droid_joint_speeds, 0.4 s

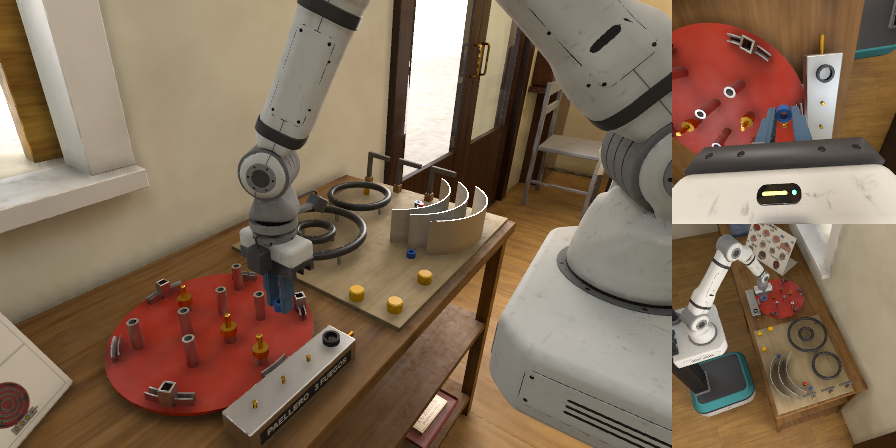R joints -25 41 115 0 24 119, 490 203 115, 0 0 -100, -100 5 0, 21. Torso joints 576. Base. Camera 96 593 535, 52 -72 -46, -81 -59 0

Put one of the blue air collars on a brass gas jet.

[-0.15, 0.13, -0.19, -0.03, 0.06, -0.04, 1.00, 0.000, 0.000, 0.000, 0.000]
